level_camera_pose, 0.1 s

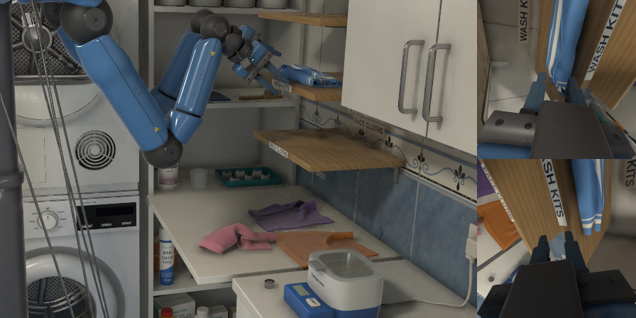R 113 233 1680, 74 62 25, 61 -78 11, 27. L 102 185 1839, 85 44 29, -41 90 -14, 33. Base. Camera 677, 1 25 97, 100 -3 0
R528558670574562525561422511027 L526546710585544529459590486033 B500500500

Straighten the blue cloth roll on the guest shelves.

R530552672577559526557419516027 L527547710586541529461591487030
